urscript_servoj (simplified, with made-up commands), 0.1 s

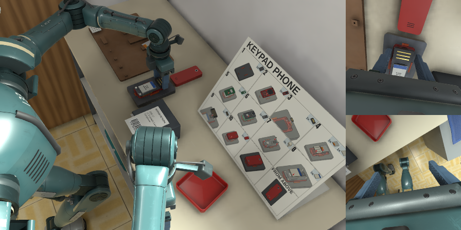R joints 94 45 -63 115 -74 115 -106, 374 -182 220, 0 0 -100, 0 -100 0, 110. L joints 75 59 -75 98 83 -94 55, 470 315 40, 0 0 -100, 28 -96 0, 54. Torso joints 256. Base. Camera 348 -430 841, 13 58 -80, 98 -21 0
right: servoj([1.6392, 0.7855, -1.1080, 2.0001, -1.2944, 2.0089, -1.8538])
right: rq_move(0)
left: servoj([1.3168, 1.0261, -1.3063, 1.7113, 1.4499, -1.6358, 0.9524])
left: rq_move(130)
set_torso([0.256])
set_base([0.000, 0.000, 0.0000])

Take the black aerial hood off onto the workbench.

left: rq_move(183)
